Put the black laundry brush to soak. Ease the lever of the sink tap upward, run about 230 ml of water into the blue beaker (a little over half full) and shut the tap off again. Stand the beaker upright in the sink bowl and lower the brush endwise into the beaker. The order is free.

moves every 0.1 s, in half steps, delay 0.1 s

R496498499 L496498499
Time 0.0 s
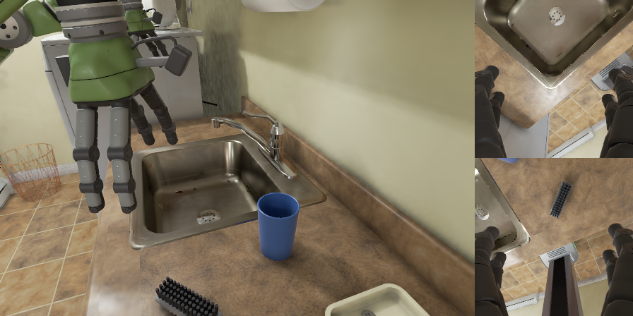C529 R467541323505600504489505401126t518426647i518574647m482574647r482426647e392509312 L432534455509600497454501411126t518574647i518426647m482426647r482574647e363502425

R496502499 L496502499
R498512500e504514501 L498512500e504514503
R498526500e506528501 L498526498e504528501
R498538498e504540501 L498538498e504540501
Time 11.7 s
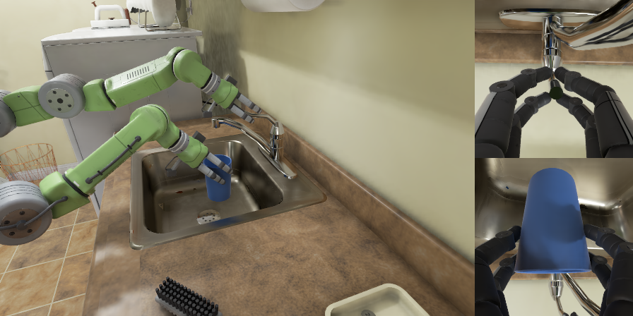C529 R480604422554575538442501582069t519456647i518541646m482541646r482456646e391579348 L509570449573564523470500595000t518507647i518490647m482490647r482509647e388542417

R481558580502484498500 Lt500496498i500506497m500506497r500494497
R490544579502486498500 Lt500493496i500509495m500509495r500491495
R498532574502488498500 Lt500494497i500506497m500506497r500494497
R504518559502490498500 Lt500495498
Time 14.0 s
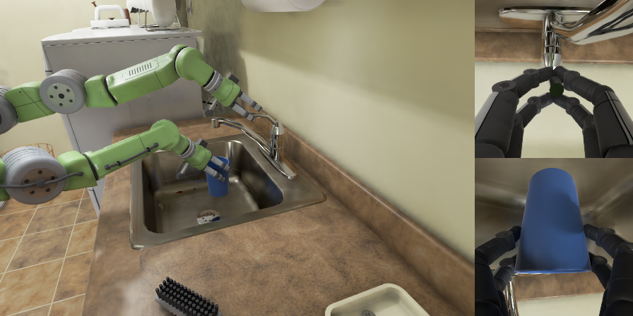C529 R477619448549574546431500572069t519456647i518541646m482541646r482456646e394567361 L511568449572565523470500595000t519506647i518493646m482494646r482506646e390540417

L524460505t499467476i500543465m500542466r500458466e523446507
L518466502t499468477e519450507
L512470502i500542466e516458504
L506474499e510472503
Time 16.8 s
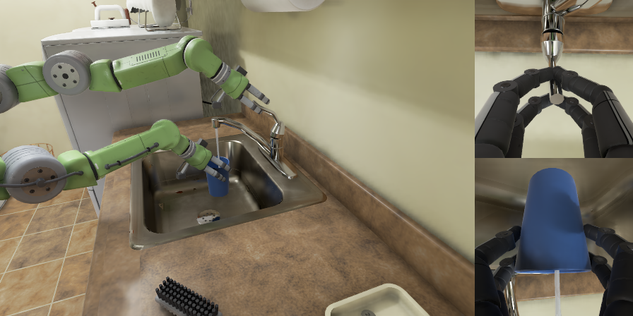C529 R478618448549574546431500572069t519456647i518541646m482541646r482456646e395566361 L516564451572565523470500595000t520504646i518494645m482495645r482504645e395528419

hold
hold
hold
hold
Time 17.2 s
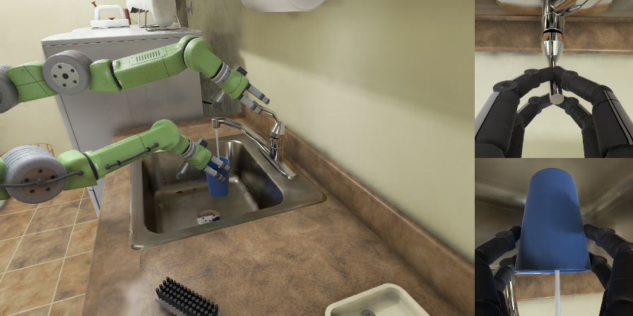C529 R478618448549574546431500572069t519456647i518541646m482541646r482456646e395566361 L516564451572565523470500595000t520504646i518494645m482495645r482504645e395528419

hold
hold
hold
hold
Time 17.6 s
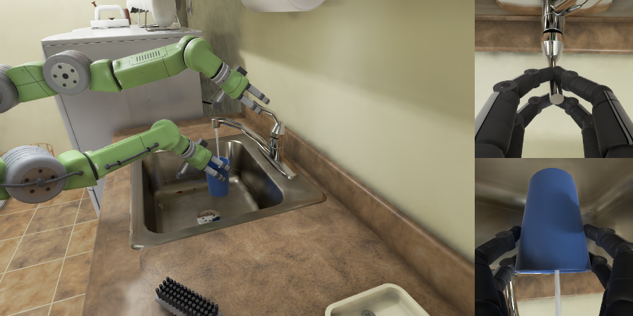C529 R478619448549574546431500572069t519456647i518541646m482541646r482456646e395566361 L516564451572565523470500595000t520504646i518494645m482495645r482504645e395528419

hold
hold
hold
hold
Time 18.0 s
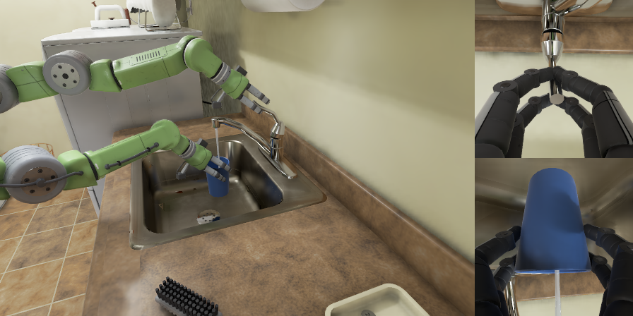C529 R478619448549574546431500572069t519456647i518541646m482541646r482456646e395566361 L516564451572565523470500595000t520504646i518494645m482495645r482504645e395528419

hold
hold
hold
hold
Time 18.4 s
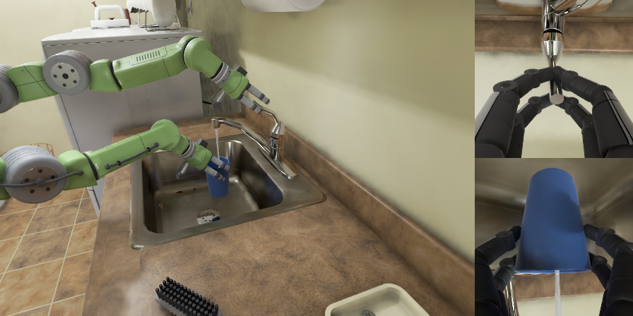C529 R478619448549574546431500572069t519456647i518541646m482541646r482456646e395566361 L516564451572565523470500595000t520504646i518494645m482495645r482504645e395528419

hold
hold
hold
hold
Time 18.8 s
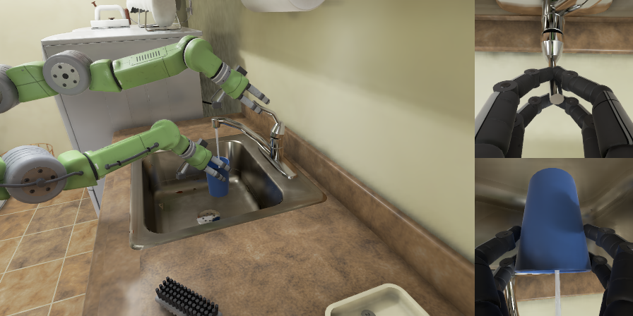C529 R478619448549574546431500572069t519456647i518541646m482541646r482456646e395566361 L516564451572565523470500595000t520504646i518494645m482495645r482504645e395528419

L491498495
L481514491
L473534488
L469548488t499471481i500539471m500538472r500462472
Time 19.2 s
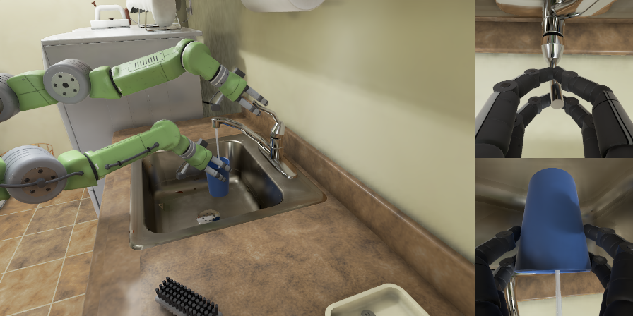C529 R478619448549574546431500572069t519456647i518541646m482541646r482456646e395566361 L514566450573564523470500595000t519503646i518494645m482495645r482504645e393533418

L471554490t499469478i500542467m500541467r500459467
R497496496 L471566490
L477568491
L487566492
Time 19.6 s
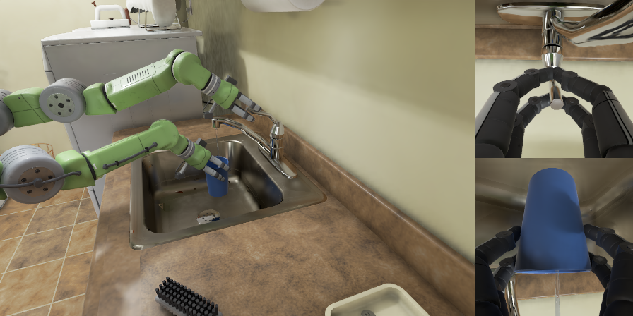C529 R477618447549574547431500572069t519456647i518541646m482541646r482456646e395566361 L510569449575561524470500595000t519503646i518494645m482495645r482504644e389545417

L494558497
R504500501 L498554498t500474483i500536474m500535475r500466476
Lt500481488i500528483m500527483r500474484
Lt500487492i500519489m500518489r500482490
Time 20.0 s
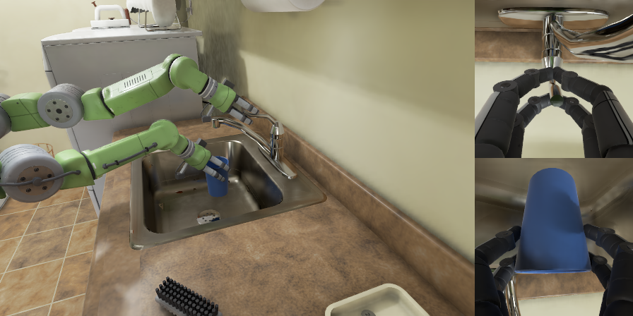C529 R477618447549574547431500572069t519456647i518541646m482541646r482456646e395566361 L508571448576560524470500595000t519503646i518494645m482495645r482504644e387549417

L498552498t499494496i500510495m500509495r500492496
R505502495 L498544498t499499499i500501500m500501500r500501501
R506504485500502500500 L499532496t499499499i500501500
R506504471500504500500 L495512495t500505500i500495500m500497500r500508503
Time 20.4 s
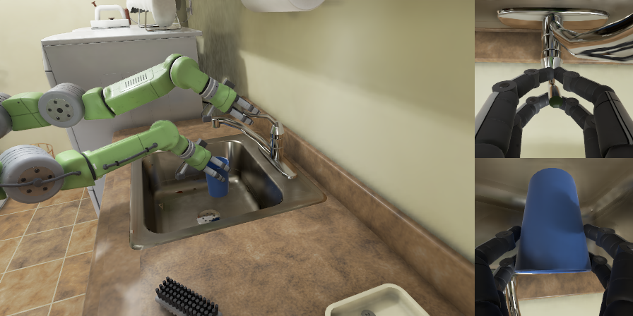C529 R478619447549574546431500573069t519456647i518541646m482541646r482456646e395566361 L509571448576561524470500595000t519506646i518493646m482492646r482503642e388548417

R508504457500508500500 L491496493t500515500i500485501m500487500r500519504
R512506441500510500500 L475486491t500522500i500479501m500481500r500525503
R513508429500512500500 L459472489r500519502
R510510423500512500500 L449470489t500508500i500491500r500509500
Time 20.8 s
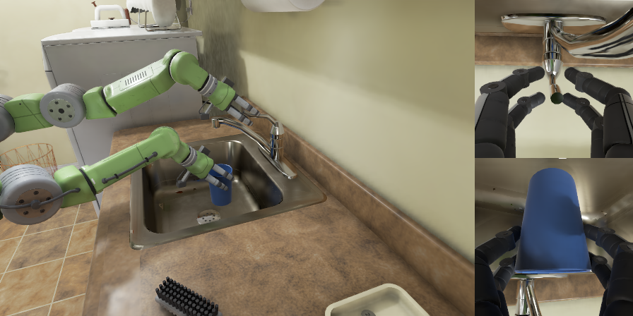C529 R481621436551574543436500577069t519456647i518541646m482541646r482456646e393574356 L506570447573564523470500595030t518524646i518478647m482478646r482522646e387548416

R510514423500512498500 L448474495500500502500m500497500r500503500
R513522431500512498500 L452476510499500504500t500499500i500500499r500500501
R514530439500512500500 L452474524497500508500i500501500m500501500r500499500
R509536461500508500500 L444470539496500512500r500499500
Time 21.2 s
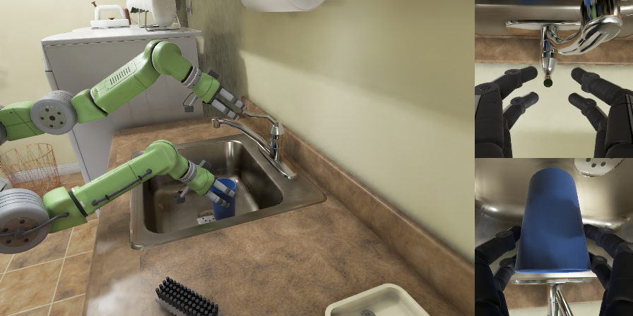C529 R483625422555574539442500582069t519456647i518541646m482541646r482456646e390583347 L496565447573565523470500595040t518528646i518472647m482472647r482528646e381553416

R503544478 L435464550496500512500t500499500r500499500
R497538490 L428458555496500512500i500501500m500501500r500499500
R495528495 L428458555496500514500
R496518497i501477496m501478497r501526495 L437462548496500512500t500499501i500501500m500501500r500499500
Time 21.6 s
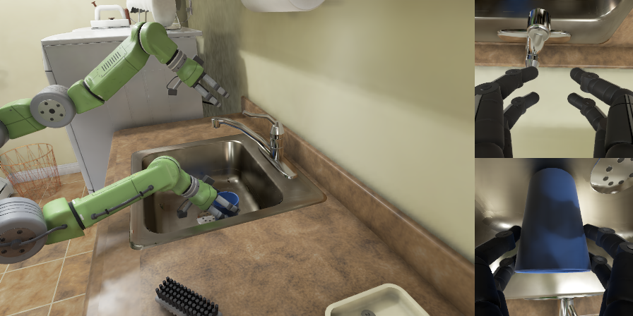C529 R485635416556574537445500584069t519456647i518541646m482541646r482456646e390586344 L481557459567572521470500595037t518527646i518473647m482473646r482527647e376550422

R498512498 L449470538497500510500m500501500
R498504498 L466480526499498508500
L480486515499498506500
L489492505
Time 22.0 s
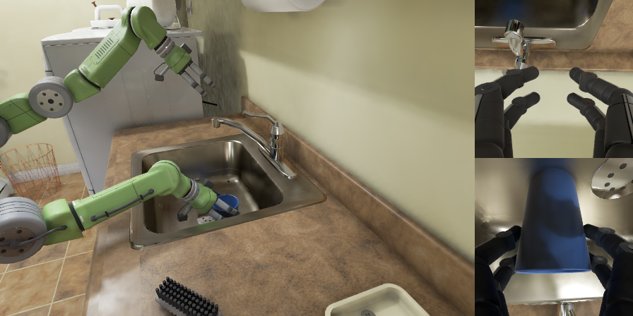C529 R485637416557574537445500584069t519456647i518541646m482541647r482456646e390586344 L472552466562576520470500595036t518526647i518474647m482474646r482526647e373545427

hold
L498500498
hold
hold
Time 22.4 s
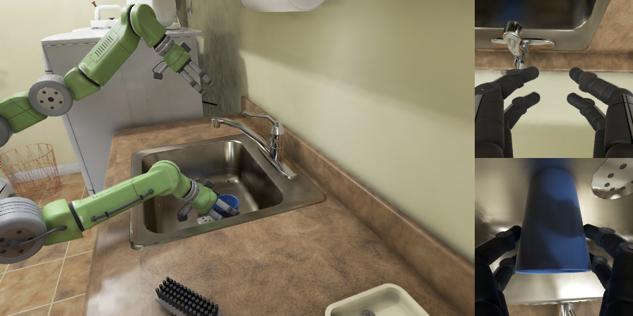C529 R485637416556574537445500584069t519456647i518541646m482541647r482456646e390586344 L471551467561577519469500595036t518526647i518474647m482474646r482526647e373544428

hold
hold
hold
hold
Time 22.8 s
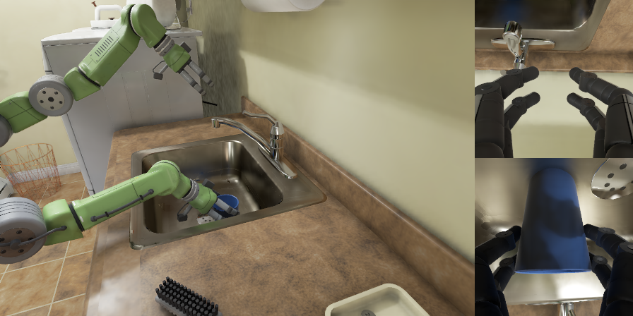C529 R485637416556574537445500584069t519456647i518541646m482541647r482456646e390586344 L471551467561577519469500595036t518526647i518474647m482474646r482526647e373544428

R498496498
hold
hold
L498498498
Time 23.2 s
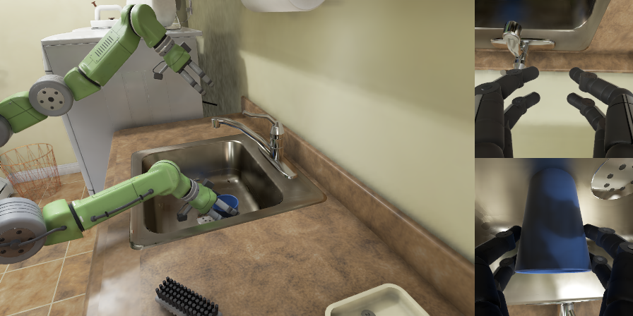C529 R485637416556574537445500584069t519456647i518541646m482541647r482457646e390586344 L471551467561577519469500595036t518526647i518474647m482474646r482526647e373544428

R498496498
hold
hold
hold
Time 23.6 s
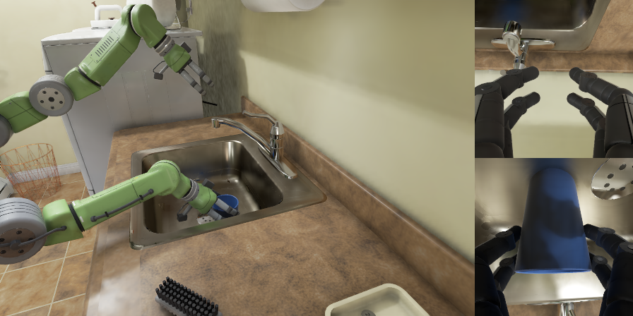C529 R485637416556574537445500584069t519456647i518541646m482541647r482457646e390586344 L471551467561577519469500595036t518526647i518474647m482474646r482526647e373544428

R498498498t500511499i501483498m501484498r501518498
Rt500503500i500495500m500495500r500505500
Rt500499500i500501500m500501500r500499500
Rt500499500i500501500m500501500r500499500
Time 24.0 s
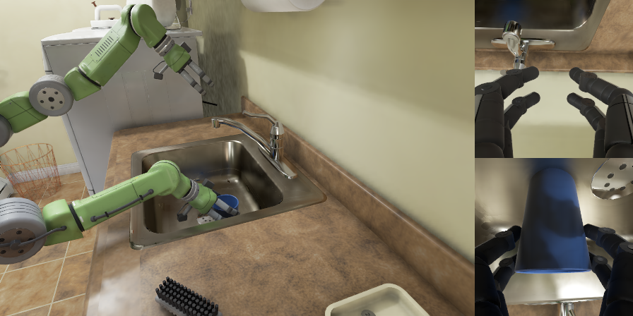C529 R485637416556574537445500584071t519455647i518542647m482542647r482455646e390586344 L471551467561577519469500595036t518526647i518474647m482474646r482526647e373544428

Rt500498500i500502500m500501500r500499500
Rt500498500i500502500m500502500r500498500
Rt500494500i500508500m500508500r500494500
Rt500490500i500513500m500513500r500489500
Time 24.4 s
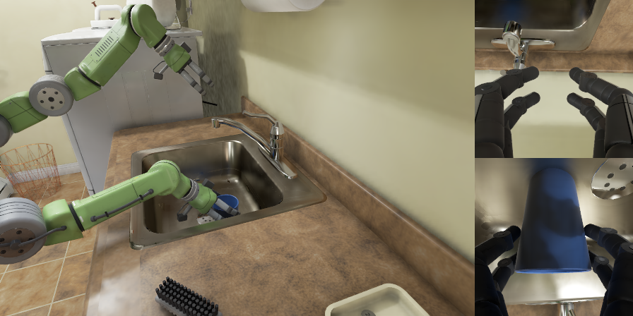C529 R485637416556574537445500584076t519453647i518544647m482544647r482453646e390586344 L471551467561577519469500595036t518526647i518474647m482474646r482526647e373544428

Rt500487500i500515500m500515500r500487500
Rt500492500r500491500
hold
hold
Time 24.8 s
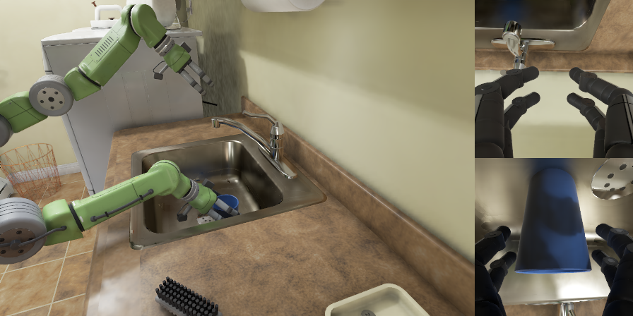C529 R485637416556574537445500584104t519440647i518559647m482559647r482440647e390586344 L471551467561577519469500595036t518526647i518474647m482474646r482526647e373544428

hold
hold
hold
hold
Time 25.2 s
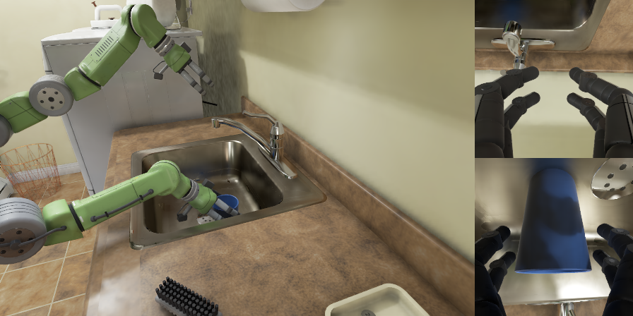C529 R485637416556574537445500584104t519440647i518560647m482560647r482440647e390586344 L471551467561577519469500595036t518526647i518474647m482474646r482526647e373544428

hold
hold
hold
hold
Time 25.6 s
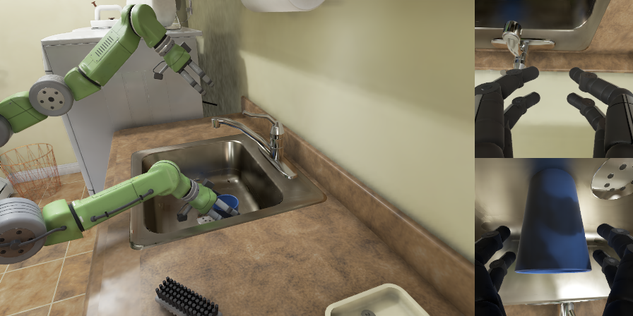C529 R485637416556574537445500584104t519440647i518560647m482560647r482440647e390586344 L471551467561577519469500595036t518526647i518474647m482474646r482526647e373544428

R498496498
R496488497
R493476495
R487456490
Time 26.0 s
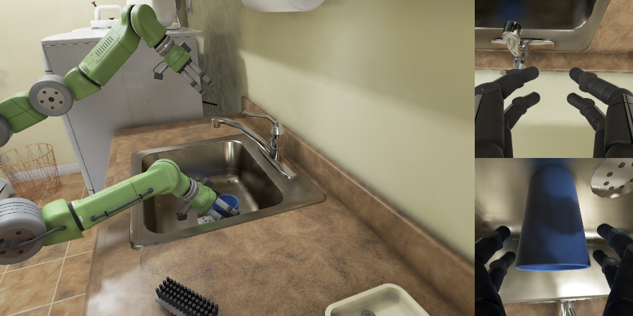C529 R485636416556574537445500584104t519440647i518560647m482560647r482440647e389586343 L471551467561577519469500595036t518526647i518474647m482474646r482526647e373544428

R482436485498500500500t500504500i500497500m500497500r500503500
R480420481490494497500t500510500i500491500m500492500r500509500
R481414477483488494500t500512500i500488500m500489500r500512500
R485422476477484493500i500488500m500489500r500512500
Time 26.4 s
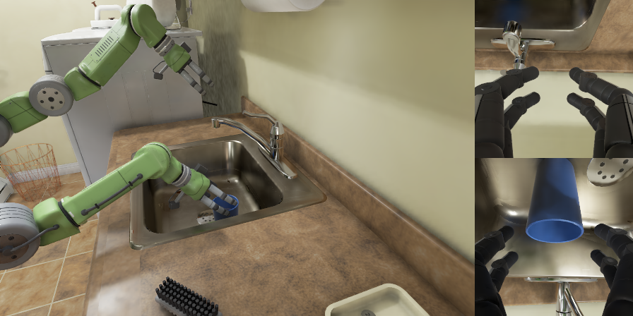C529 R481623413557574536444503582097t519444647i518557647m482557647r482443647e387588342 L471551467561577519469500595036t518526647i518474647m482474646r482526647e373544428

R491434477471482492500t500505500i500488500m500489500r500512500
R493440477469480492500t500503500i500495500m500489500r500505500
R493442475471478492500t500504500i500495500m500495500r500505500
R491446475471478492500t500507500i500496500m500496500r500504500
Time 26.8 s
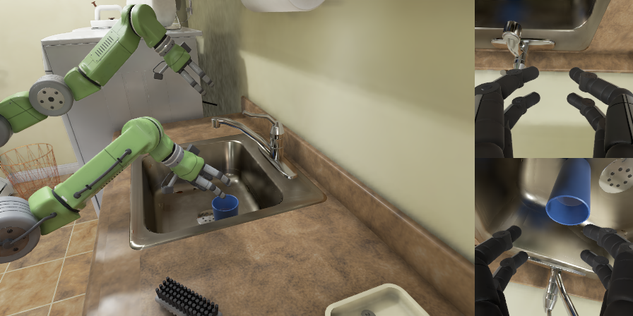C529 R479608408557577528434523572074t519454647i518543647m482543647r482457647e387585343 L471551467561577519469500595036t518526647i518474647m482474646r482526647e373544428

R491448475471480494500t500499500i500495500m500496500r500505500
R490454472471480494500t500505499i500485498m500486498r500515498
R490460468471480494500t500500499i500499500m500499500r500501500
R489468462470480496500t500509499i500492499m500493499r500508499
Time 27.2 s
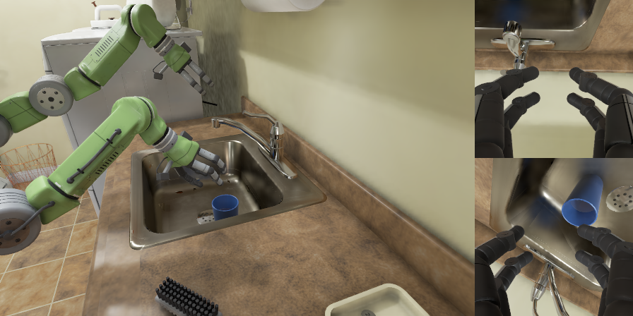C529 R478597403557579521425540553063t519457647i518536646m482536646r482464646e388581344 L471551467561577519469500595036t518526647i518474647m482474646r482526647e373544428

R489476458470480496500t500502501i500506501m500506501r500494501
R487480458470478496500
R486484456470478498500t500498500
R486488454470480498500
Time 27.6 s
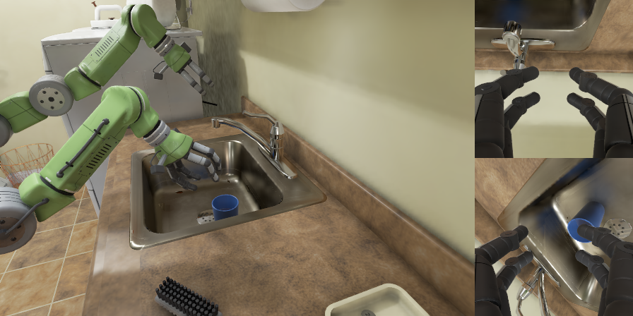C529 R475591393558581511420553526060t519462647i518537647m482537647r482463647e388579343 L471551467561577519469500595036t518526647i518474647m482474646r482526647e373544428

R486492452472480498500
R484494450472478500500
R485496448470478500500
R485500448470478500500
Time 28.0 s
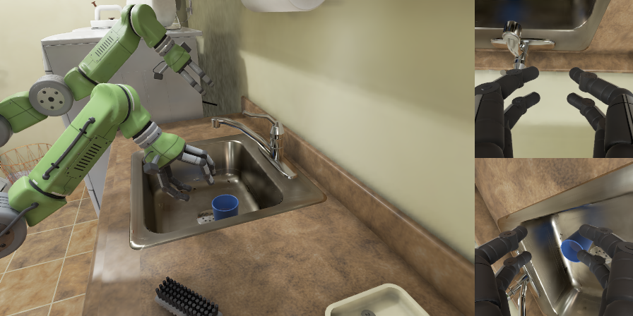C529 R472590384557582504418557504062t519461646i518538647m482539647r482462647e385580340 L471551467561577519469500595036t518526647i518474647m482474646r482526647e373544428

R483502447472478500500
R483504445471480502500
R483506443469480502500
R483506443469478502500
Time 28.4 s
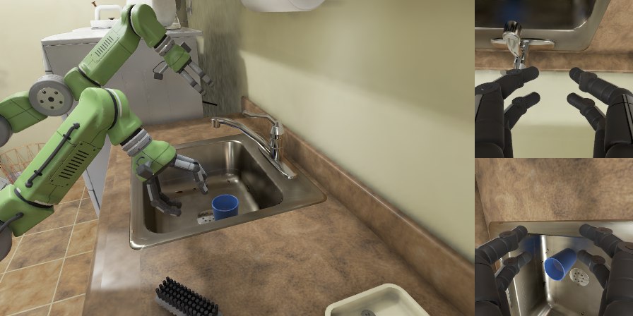C529 R469591370557582494420554474062t519461646i518538647m482539647r482461647e382581335 L471551467561577519469500595036t518526647i518474647m482474646r482526647e373544428

R483506445471478504500
R483504445471480504500
R481506443471480504500
R481506443471478506500
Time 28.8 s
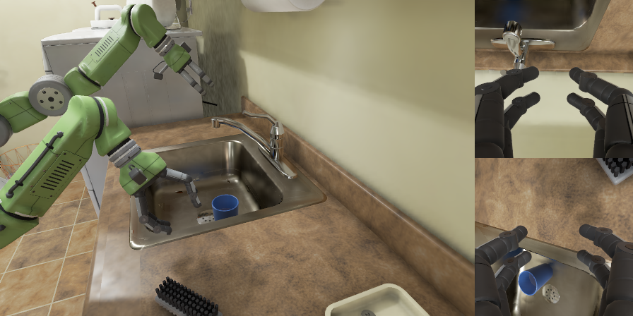C529 R466592359557581487424545453062t519461646i518538647m482539647r482461647e377583330 L471551467561577519469500595036t518526647i518474647m482474646r482526647e373544428

R483506445471478506500
R483506445471480506500
R483506445471480506500
R483506443471480508500
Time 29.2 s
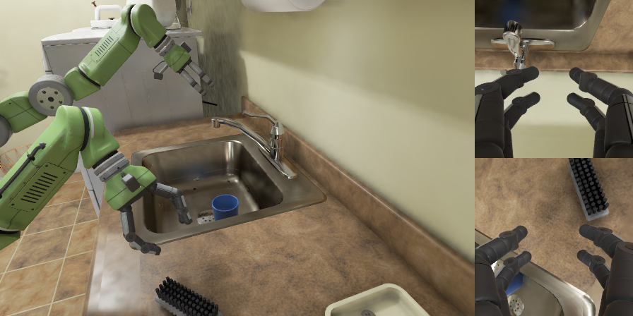C529 R462594346556580477433527431062t519461646i518538647m482539647r482461647e372584324 L471551467561577519469500595036t518526647i518474647m482474646r482526647e373544428

R483506445471480508500
R485504448473480508500
R486504452477484509500
R488504466483488506500
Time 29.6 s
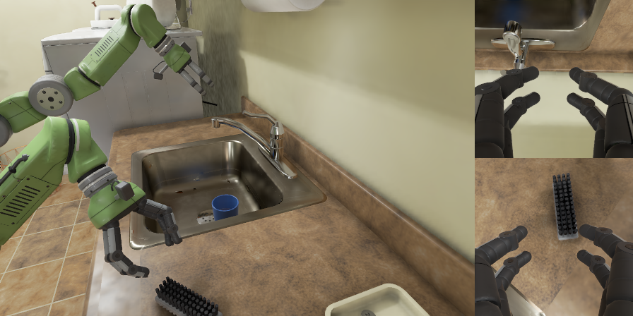C529 R459595334555577470445507417062t519461646i518538647m482539647r482461647e366585319 L471551467561577519469500595036t518526647i518474647m482474646r482526647e373544428

R493502479490492503500
R495500491
R496500497
hold
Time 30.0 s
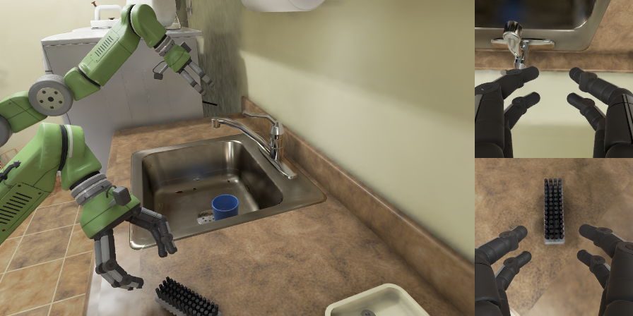C529 R457595330555577467449500414062t519461646i518538647m482539647r482461647e364585317 L471551467561577519469500595036t518526647i518474647m482474646r482526647e373544428

hold
hold
hold
R498500500
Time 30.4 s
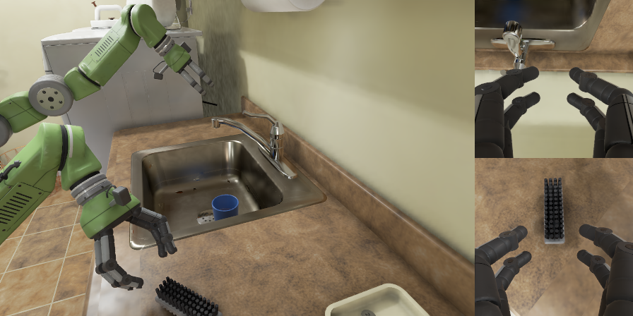C529 R457596330555577467449500414062t519461646i518538647m482539647r482461647e364585317 L471551467561577519469500595036t518526647i518474647m482474646r482526647e373544428

R500500502
hold
R498500500
hold
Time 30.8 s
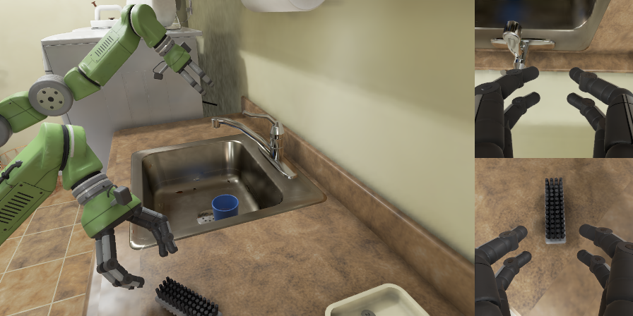C529 R458596330555577467448500414062t519461646i518538647m482539647r482461647e364585317 L471551467561577519469500595036t518526647i518474647m482474646r482526647e373544428

Ri500499500m500499500r500501500
R501504496t500501501i500498500m500498500r500502500
R505510493t500506500i500491499m500491499r500509499
R511518489t500503500i500497500m500497500r500503500
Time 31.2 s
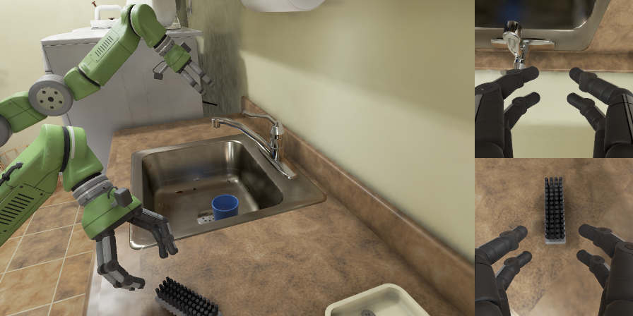C529 R458597330555577467448500414060t519462647i518537647m482537647r482463647e364586317 L471551467561577519469500595036t518526647i518474647m482474646r482526647e373544428

R518528484t500506499i500493499m500492499r500507499
R522534483t499500500i500502500m500502500r500498500
R523534481500498500500t500500501i500499500m500499500r500500501
R518528484t500504500i500496500m500496500r500504500
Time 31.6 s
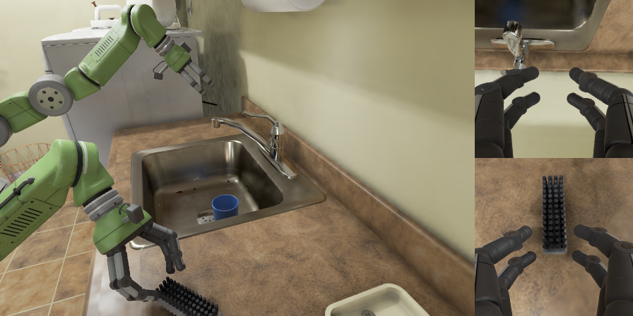C529 R463603327555577467449500414050t518466646i518532646m482532646r482467646e365588317 L471551467561577519469500595036t518526647i518474647m482474646r482526647e373544428

R513520490m500495500r500505500
R507512493t500506500i500495500m500495500r500505500
R501504496t500505500i500496500m500495500r500505500
Rt500505500i500496500m500495500r500505500
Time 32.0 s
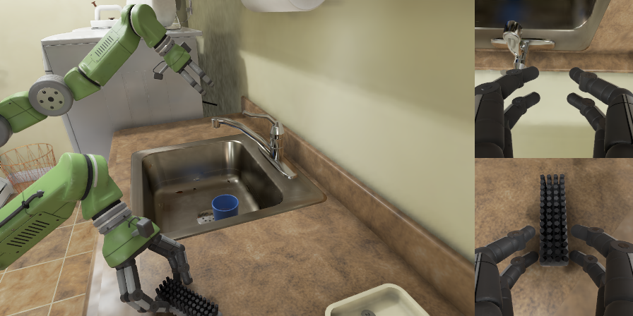C529 R466607325555577467449500414040t518472647i518528646m482528646r482472647e366589316 L471551467561577519469500595036t518526647i518474647m482474646r482526647e373544428

Rt500505500i500496500m500495500r500505500
Rt500505500i500496500m500501500r500499500
Rt500505500i500496500m500501500r500499500
Rt500500499i500496501
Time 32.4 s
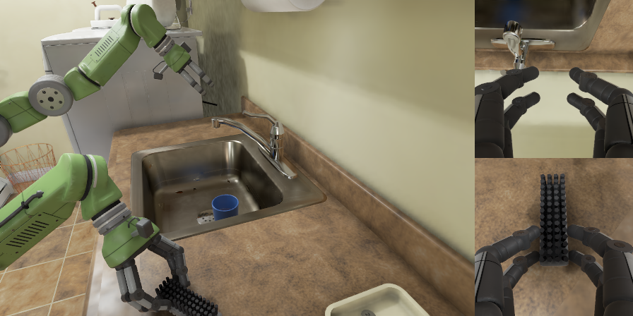C529 R465607325555577467449500414030t518477647i518523646m482526647r482473647e366590316 L471551467561577519469500595036t518526647i518474647m482474646r482526647e373544428

Rt500504498i500494498m500492498r500508498
Rt500511496i500484494m500482494r500518494
Rt500519494i500476490m500474491r500526491
Rt500519493i500476490m500474490r500527490
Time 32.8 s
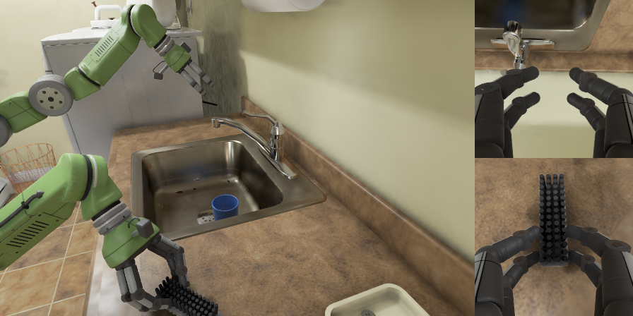C529 R465608325555577467449500414028t518478646i518521646m482525646r482475646e366590316 L471551467561577519469500595036t518526647i518474647m482474646r482526647e373544428

R498492500i500476490
R498480500
R499464504502502498500
R502446514508506497500
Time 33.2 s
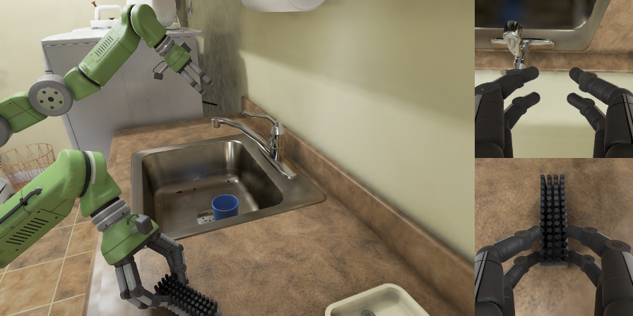C529 R465605325555577468449500414026t518479646i518521646m482524646r482476646e366589316 L471551467561577519469500595036t518526647i518474647m482474646r482526647e373544428

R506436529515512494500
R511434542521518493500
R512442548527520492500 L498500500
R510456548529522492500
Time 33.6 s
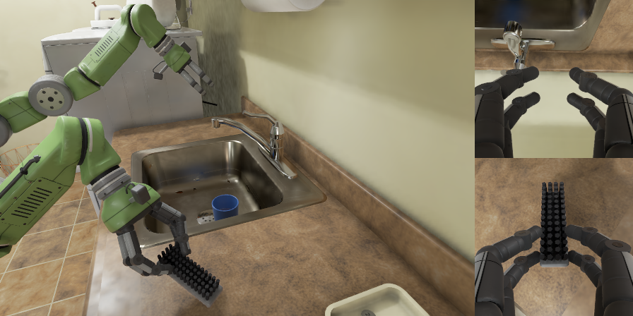C529 R467592332556578472441514421025t518480646i518520646m482524646r482476646e372583320 L471551467561577519469500595036t518526647i518474647m482474646r482526647e373544428

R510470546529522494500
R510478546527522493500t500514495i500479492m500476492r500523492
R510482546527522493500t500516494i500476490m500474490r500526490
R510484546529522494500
